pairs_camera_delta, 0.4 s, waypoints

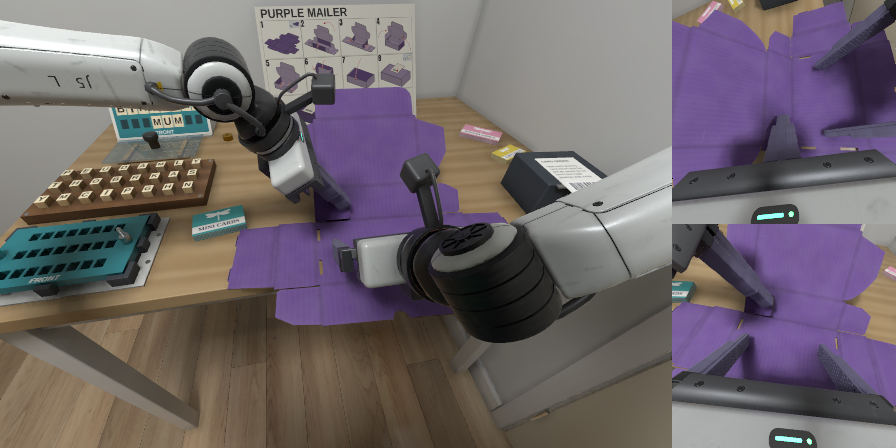R 70 29 437, -12 -3 99, 99 -11 12, 128. L 9 -41 471, 49 39 78, 23 81 -55, 0. Base. Head 4 44. Camera 343, 0 -72 -69

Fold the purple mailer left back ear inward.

R: position x=+2 y=+12 z=+6 rotation rx=-2.5 ry=+0.7 rz=+0.0 | L: position x=-21 y=-2 z=-33 rotation rx=-5.5 ry=+1.7 rz=+2.8 | base forward=+0 left=+0 turn_left=+0.0 | head pan=+0.1 tilt=+0.0
